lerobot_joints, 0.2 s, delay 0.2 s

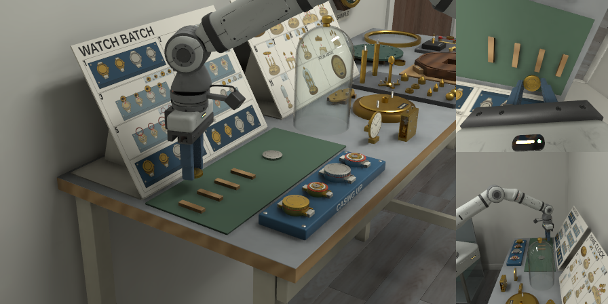R joints -43 58 62 0 60 8, 569 477 47, -1 0 -100, -57 82 1, 36. Torso joints 530. Camera -326 1073 565, 73 -55 -41, -61 -80 -1
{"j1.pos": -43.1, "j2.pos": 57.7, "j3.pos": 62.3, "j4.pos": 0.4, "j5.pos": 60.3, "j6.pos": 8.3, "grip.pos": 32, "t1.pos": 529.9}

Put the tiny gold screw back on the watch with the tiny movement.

{"j1.pos": -43.6, "j2.pos": 46.4, "j3.pos": 81.0, "j4.pos": -0.2, "j5.pos": 53.2, "j6.pos": -41.9, "grip.pos": 0, "t1.pos": 529.9}
